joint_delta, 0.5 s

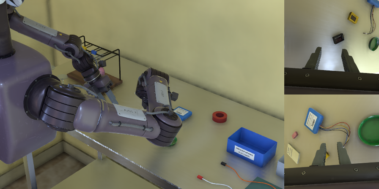R joints 61 27 -70 80 -54 -42 173, 651 -75 80, 55 11 -83, -68 -52 -52, 24. L joints 99 41 -125 92 -31 10 -26, 574 125 79, 24 -43 -87, 10 -88 46, 45. Torso joints 839. Camera -547 -1046 1067, 64 58 -50, 66 -75 -1

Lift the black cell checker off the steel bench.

R441277831186326307503500 L420504502470640488031500 T499
